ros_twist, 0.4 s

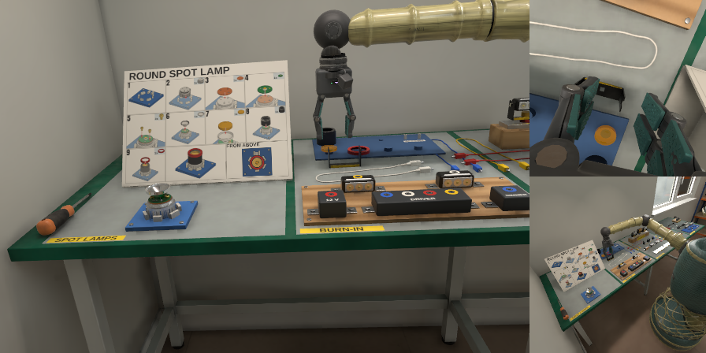R 800 -207 100, -1 1 -100, 62 79 0, 58. Base. Camera 62 479 367, 79 -51 -35, -56 -82 -7

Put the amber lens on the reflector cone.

twist: {linear: {x: 0.168, y: -0.114, z: -0.035}, angular: {x: 0.00, y: 0.00, z: 0.00}}
gripper: {position: 0.058}
cmd_vel: {linear: {x: 0.000, y: 0.000}, angular: {z: 0.000}}
